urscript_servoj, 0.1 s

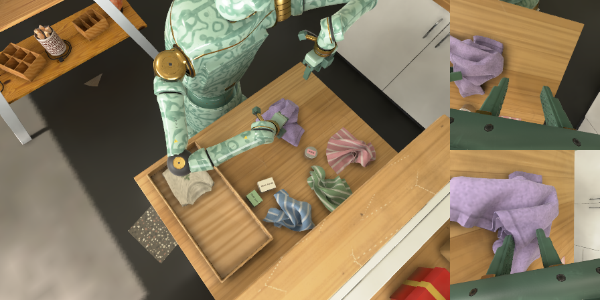R joints 86 33 -77 114 -107 65 -134, 465 29 49, -11 70 -71, -10 70 71, 35. L joints 129 56 -87 135 -108 117 -138, 403 205 170, 0 0 -100, -1 100 0, 50. Torso joints 137. Base. Camera 699 -430 1011, -28 20 -94, 61 79 -1
servoj([1.5090, 0.5842, -1.3491, 1.9905, -1.8730, 1.1370, -2.3303]) # right
rq_move(174) # right
servoj([2.2509, 0.9695, -1.5173, 2.3534, -1.8898, 2.0505, -2.4148]) # left
rq_move(139) # left
set_torso([0.137])
set_base([0.000, 0.000, 0.0000])

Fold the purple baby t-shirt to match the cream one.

servoj([1.5101, 0.5834, -1.3484, 1.9881, -1.8707, 1.1383, -2.3322]) # right
rq_move(192) # right
set_base([0.000, 0.000, 0.0001])
